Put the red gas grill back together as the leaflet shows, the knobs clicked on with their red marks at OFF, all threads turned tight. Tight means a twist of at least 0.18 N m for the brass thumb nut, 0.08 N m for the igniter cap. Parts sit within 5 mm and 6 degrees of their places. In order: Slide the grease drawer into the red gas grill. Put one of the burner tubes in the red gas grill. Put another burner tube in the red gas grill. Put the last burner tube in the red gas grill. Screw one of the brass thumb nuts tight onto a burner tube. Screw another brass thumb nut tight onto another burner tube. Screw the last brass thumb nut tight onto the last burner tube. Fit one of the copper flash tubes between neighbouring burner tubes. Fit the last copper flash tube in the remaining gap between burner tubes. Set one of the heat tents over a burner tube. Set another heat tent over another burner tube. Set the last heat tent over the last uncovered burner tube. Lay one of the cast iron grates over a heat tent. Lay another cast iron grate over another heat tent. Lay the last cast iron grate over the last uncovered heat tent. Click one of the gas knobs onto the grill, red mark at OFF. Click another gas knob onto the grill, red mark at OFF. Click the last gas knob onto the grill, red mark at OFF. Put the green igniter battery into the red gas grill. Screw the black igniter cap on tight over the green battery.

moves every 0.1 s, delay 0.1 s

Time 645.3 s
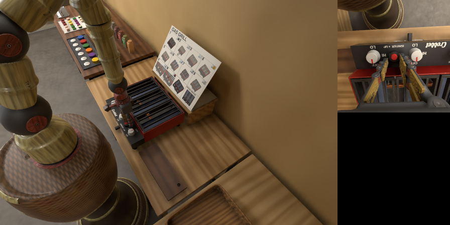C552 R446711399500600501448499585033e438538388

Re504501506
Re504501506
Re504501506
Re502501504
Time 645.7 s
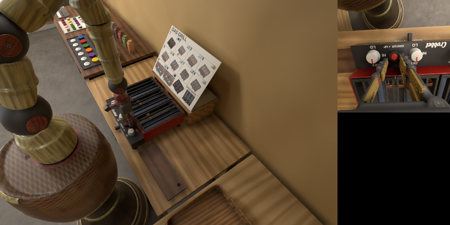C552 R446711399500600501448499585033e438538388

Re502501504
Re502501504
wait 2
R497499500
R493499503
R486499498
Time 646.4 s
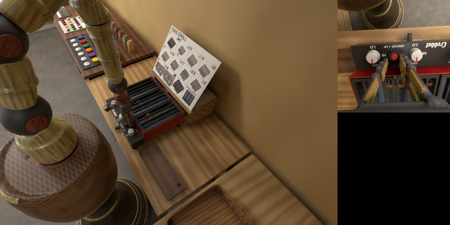C552 R446711400500600501448499585032e438538388

R479500490
R473500483
R475499484
R485499487
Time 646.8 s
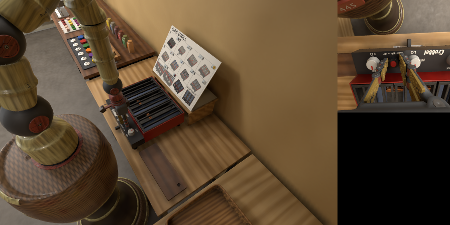C552 R440712397500600500447500585032e432538388

R499499491
R513499500
R521499507
R525499513
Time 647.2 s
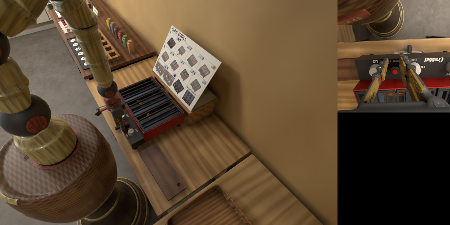C552 R437711394500600500447500585033e431539384

R523499510
R509499505
R497499500500500498484
R496499499
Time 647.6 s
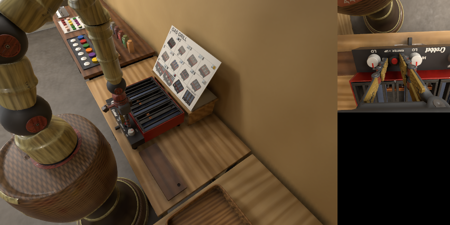C552 R443712398498600499447499585032e437539388

hold
R498499499
hold
hold
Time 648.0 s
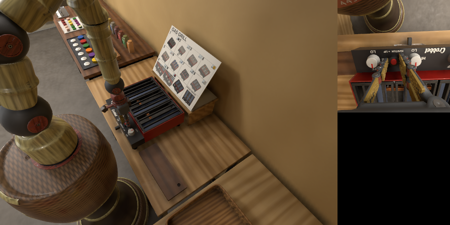C552 R443712398500600499447501585030e436538389

hold
hold
hold
hold
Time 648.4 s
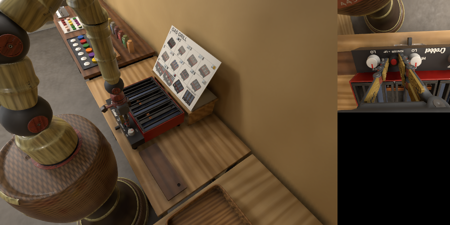C552 R443712398501600500447501585028e436538390

R498499499501504501500
R498499499501525501500
R498498499501548501500
R499498500501563500500
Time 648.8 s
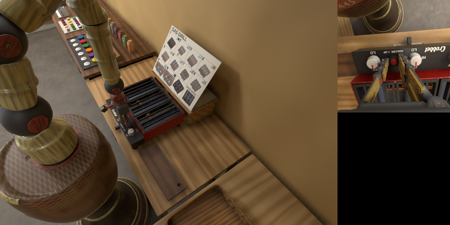C552 R442712398500600500456500590028e435539389

R499499500500567500500
R500499500501568501500
R500499499502563501500
R500499499501542500500
